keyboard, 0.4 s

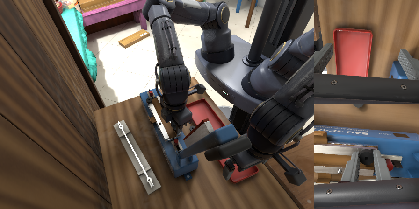R 11 556 363, 0 100 0, 51 0 -86, 22. L 194 541 206, 0 100 0, -94 0 -35, 110. Base. Camera 666, -8 76 64, 99 10 0

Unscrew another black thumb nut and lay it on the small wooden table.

R> r1 q29 x11
